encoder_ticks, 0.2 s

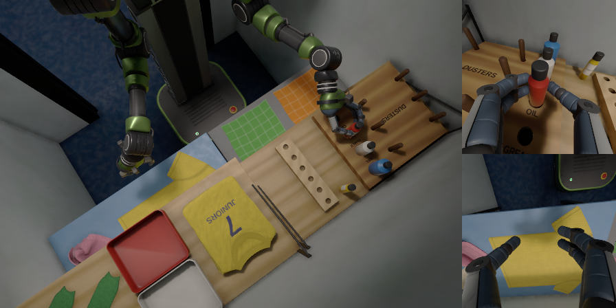R joints 28 -17 114 145 78 63, 320 -420 202, 0 0 -100, 0 100 0, 60, tips 0 -39 145, 12 38 146, -12 38 146. L joints 6 0 112 44 -53 64, 663 240 414, 88 21 -42, 23 -97 0, 25, tips 0 20 145, 12 -22 146, -12 -22 146. Torso joints 769. Base. Camera 664 -231 1376, -16 10 -98, 57 82 0
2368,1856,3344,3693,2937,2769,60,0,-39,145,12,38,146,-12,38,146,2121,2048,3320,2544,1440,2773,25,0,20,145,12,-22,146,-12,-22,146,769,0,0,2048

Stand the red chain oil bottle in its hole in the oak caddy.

2368,1856,3344,3693,2937,2769,60,0,-39,145,12,37,147,-12,37,147,2122,2045,3309,2551,1448,2761,10,0,6,139,12,-10,142,-12,-9,142,769,0,0,2048
